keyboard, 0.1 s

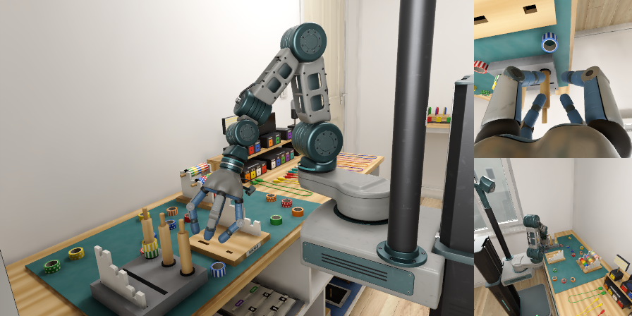R -94 380 733, -37 84 -39, 4 -41 -91, 48, tips 0 -33 157, 33 0 157, 0 34 157, -33 0 157. Base. Camera 1294, -2 26 97, 100 7 0

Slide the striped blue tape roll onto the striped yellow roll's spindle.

> f7 w1 q2 x1
